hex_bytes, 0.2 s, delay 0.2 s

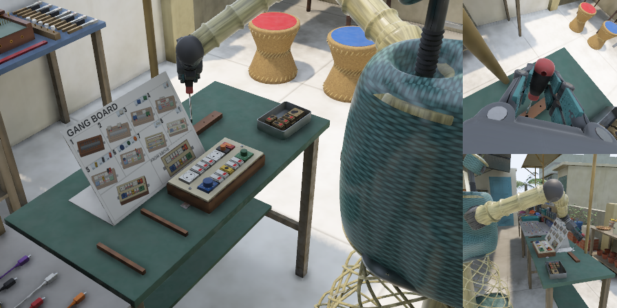R -159 910 1718, -11 71 69, 99 3 12, 31. Base. Camera 1905, -1 59 81, 100 2 0

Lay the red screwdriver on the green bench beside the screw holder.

89D8AD78271B7DFB03CEF800800800
